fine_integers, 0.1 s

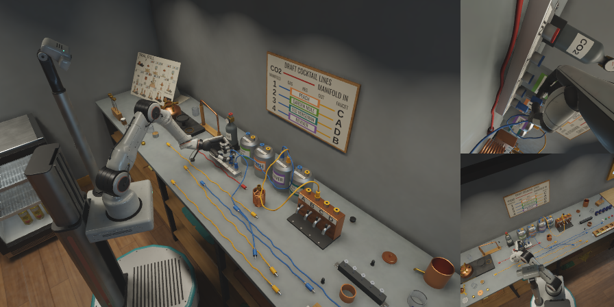R 658 299 890, 60 -77 -21, 78 62 -9, 2, tips 27 50 154, 25 83 156, 9 64 89, -15 62 79, -32 60 72. Base. Camera 394 -1117 2029, 14 78 -61, 97 -22 -6
65807,29945,89005,7371,16918,-7161,227,2664,5003,15426,2542,8341,15633,929,6378,8884,-1468,6162,7933,-3158,5951,7169,0,0,0

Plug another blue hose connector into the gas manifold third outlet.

65785,29929,89012,7367,16957,-7147,25,2733,6147,14926,2743,7238,15031,928,6424,8846,-1487,6176,7938,-3162,6020,7101,-4,-6,-4
